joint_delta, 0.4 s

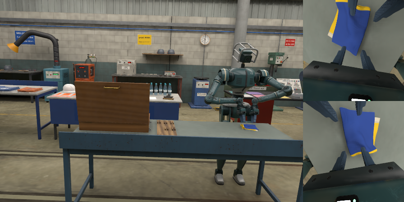R joints 32 34 -81 123 15 -83 -7, 324 -59 40, 39 14 -91, 92 -1 39, 46. L joints 73 23 -123 121 28 -69 28, 331 41 41, 39 -15 -91, -92 1 -40, 46. Torso joints 487. Base. Camera 2483 -1018 663, -98 2 -20, 1 100 3

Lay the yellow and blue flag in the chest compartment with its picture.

R537486558463695473451500 L546513532463712580389500
